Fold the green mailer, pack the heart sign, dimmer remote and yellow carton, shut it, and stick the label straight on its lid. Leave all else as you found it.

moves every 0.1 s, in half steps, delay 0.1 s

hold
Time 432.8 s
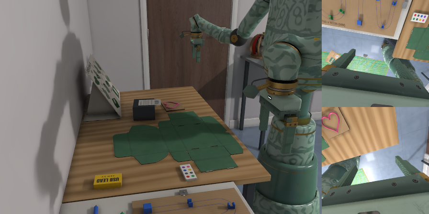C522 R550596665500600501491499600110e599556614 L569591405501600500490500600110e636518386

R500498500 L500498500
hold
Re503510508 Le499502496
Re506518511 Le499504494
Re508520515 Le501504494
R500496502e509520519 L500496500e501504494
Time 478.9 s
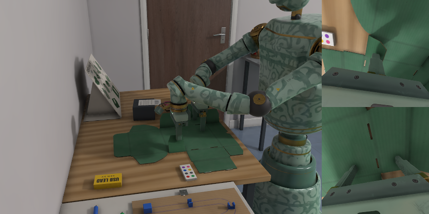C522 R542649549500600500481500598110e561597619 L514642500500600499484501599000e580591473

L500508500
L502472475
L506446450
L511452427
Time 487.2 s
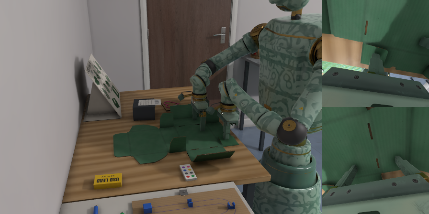C522 R542649549500600500481500598109e561597619 L565647510500600500485500599000e602608451

R503450495500502500500 L506446450
R499424496498502510500 L511450429
R502420502497500523500 L512466423500502500500
R513432508496500529500 L505468443500514498500e520476456
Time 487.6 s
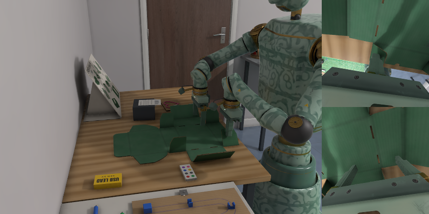C522 R542639548497600499482501598110e558591620 L566638501499600500484500599000e603601440

R524448512494500529500 L497462468500528498500e503478477
R537472518496500529500 L493460481498534500500e492474485
R546492523496500529500 L491462483498534500500
R553502526496500529500e518518524 L478468491500538500500e479470495
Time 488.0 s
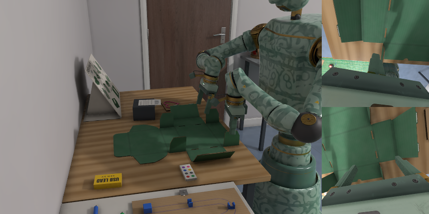C522 R547628551474596495482500598110e557586625 L566631492500600500502500600000e605595433

R549502527498500525500e517520518 L464474504500542500500
R529502516498500514500e509512509 L459478510500544500500
R509502505 L463478508500542500500e470476513
L478486503498526500500e480476503
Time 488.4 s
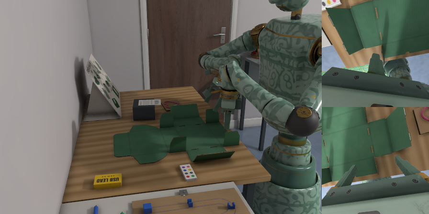C522 R556628556457590492482500598110e560589629 L559624492500600500533500594000e600591435

L494496501e494490501
hold
hold
hold
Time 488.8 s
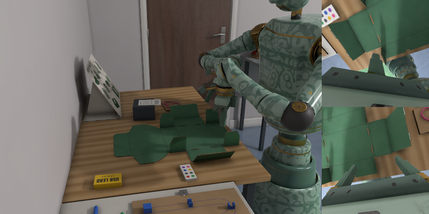C522 R556628556457590492482500598110e560589629 L556623492500600500544500590000e597588436

hold
hold
R502500500500500500460 L486500502497526505540e493502505
R502502500500500500460 L472500504494554511540e490504514
R500512500500498500460 L469500507492562511540
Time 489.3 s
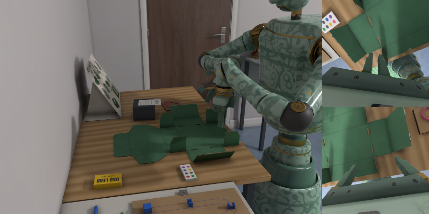C522 R557628556457590492482500598092e560589629 L554623492497600498556503583031e596588436

R502526500500498500460 L471498507490562514536e492508515
R502542500500500500464 L471500509490562514500
R500546500 L467500507490562514500
R500528502 L467500507490560514500e503524520
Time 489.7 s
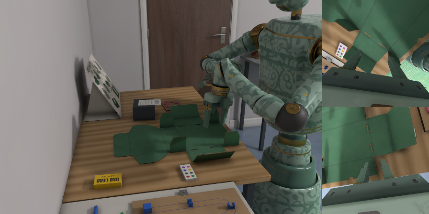C522 R557635555458590492482500598032e563593630 L547623494486599495587515547076e595590440

R502510502 L473498508492558511500e504516514
R502500500 L484498504495536507500e503510506
hold
hold
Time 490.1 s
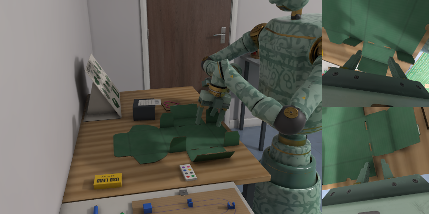C522 R557638556458590492482500598032e565595631 L542623495478598497596522515076e595594443

hold
hold
hold
R501500496500500502495 L500500500
R501500494
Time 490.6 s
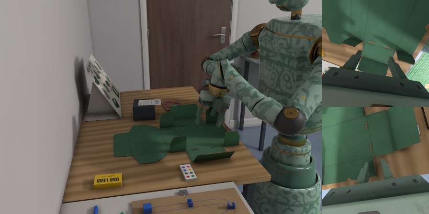C522 R557638555457590492482500598032e565595631 L542623495478597497596522516076e595594443

R502500498500500500495
hold
R500498500500500500495
hold
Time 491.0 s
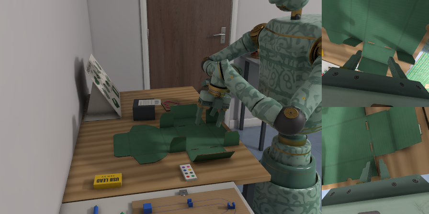C522 R557638555457590492482500598017e564596630 L542623495478597497596522516076e595594443

R500500500500500500495
hold
R502500502500500500497
R502498500
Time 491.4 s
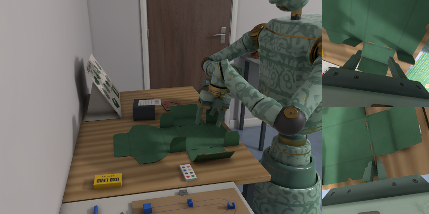C522 R557638555457590492482500598008e564596630 L542623495478597497596522516076e595594443

R500498500500500500497
hold
R500500500500500500497
R498498498502500490500
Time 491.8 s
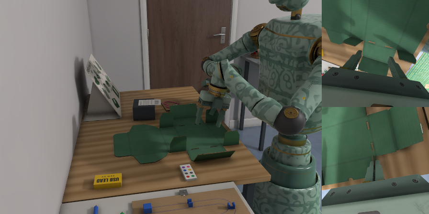C522 R557638555457590492481500598002e564596630 L542623495478597497596522516076e595594443

R493496497505500477500
R489494496505500469505
R487494496505502467500
R485496496505502465500
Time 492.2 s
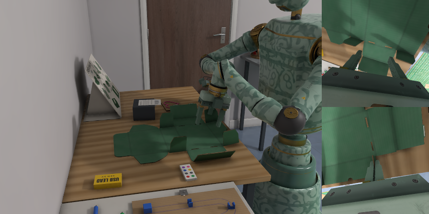C522 R555637554474596495481500598002e562592629 L542623495478597496596522516076e595594443

R485496496506502463500
R485496496506500461500
R485496496506500461500
R485498496506502461500
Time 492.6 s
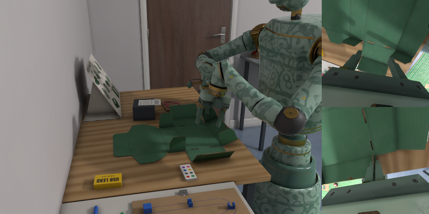C522 R551636553502600500481500598002e558587626 L542623495478597496596522516076e595594443

R486500498506502463500
R486502498506500463500
R486502498506500463500
R485504496506500463500
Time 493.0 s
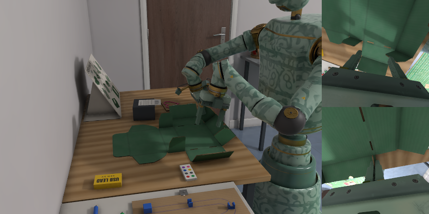C522 R548636553531595506481500598002e554584620 L542623495478597496596522516076e595594443

R486506498507500465500
R481510497504502475500
R475514496e501510465
R471522496e504516473
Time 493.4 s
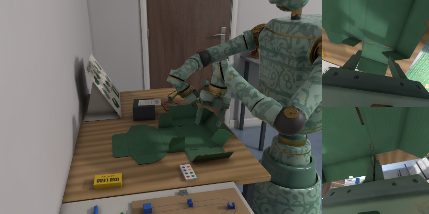C522 R544637552552585509482501598002e552582610 L542623495478597496596522516076e595594443

R473532498
R477536497
R484538499501498504500
R492536501 L500510500
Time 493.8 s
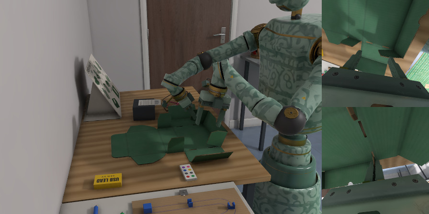C522 R538642551553584509482501598003e552584604 L542623495478597497596522516076e595594443

R498532502 L500524500
R503526504 L500530502
L500528502
L498522498
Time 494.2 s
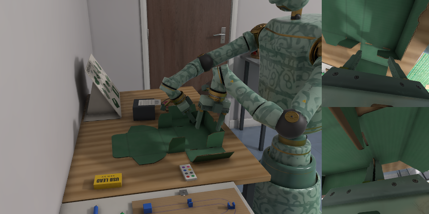C522 R537645551552585510481501598003e553585601 L542628495478598497596522516076e597598444

R507512503501500504500 L496516499
L498514498
hold
L498512500
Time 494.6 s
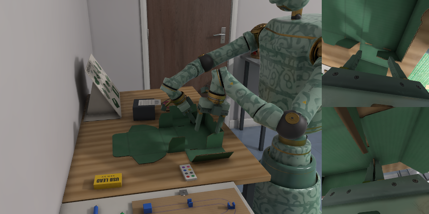C522 R537646551552585509482500598002e553586601 L541630495479598497596522516075e598599445

L500512500
hold
hold
R500500500500500500500
hold
